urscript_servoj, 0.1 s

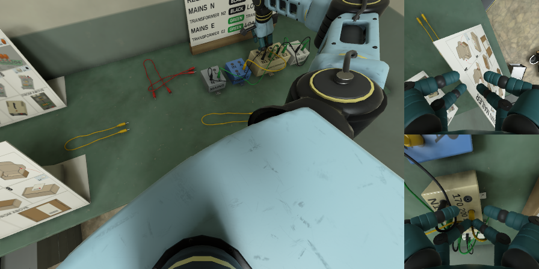R joints 73 77 -87 63 74 -80 17, 410 -660 102, -13 -30 -95, 89 -46 2, 33, tips 19 -24 109, 19 24 109, -19 9 128, -19 -7 128. L joints 99 64 -75 97 97 -112 -13, 460 332 327, -1 0 -100, -67 74 0, 32, tips 19 24 109, 19 -24 109, -19 -17 131, -19 17 131. Torso joints 767. Base. Head -40 68. Camera 96 -36 592, 29 -25 -92, -64 -76 0
servoj([1.2763, 1.3380, -1.5156, 1.0992, 1.2871, -1.3968, 0.3019]) # right
rq_move(181) # right
set_thumb([0.019, -0.024, 0.109]) # right
set_index([0.019, 0.024, 0.109]) # right
set_middle([-0.019, 0.009, 0.128]) # right
set_ring([-0.019, -0.007, 0.128]) # right
servoj([1.7194, 1.1149, -1.3143, 1.6949, 1.6963, -1.9499, -0.2187]) # left
rq_move(182) # left
set_thumb([0.019, 0.024, 0.109]) # left
set_index([0.019, -0.024, 0.109]) # left
set_middle([-0.019, -0.017, 0.131]) # left
set_ring([-0.019, 0.017, 0.131]) # left
set_torso([0.767])
set_base([0.000, 0.000, 0.0000])
set_head([-0.6998, 1.1802])

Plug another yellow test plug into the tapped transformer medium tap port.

servoj([1.2705, 1.3346, -1.5165, 1.0877, 1.2968, -1.3881, 0.2941]) # right
set_middle([-0.019, 0.016, 0.126]) # right
set_ring([-0.019, -0.016, 0.128]) # right
servoj([1.7198, 1.1125, -1.3146, 1.6938, 1.6961, -1.9504, -0.2175]) # left
set_middle([-0.019, -0.016, 0.131]) # left
set_base([0.000, 0.000, 0.0002])
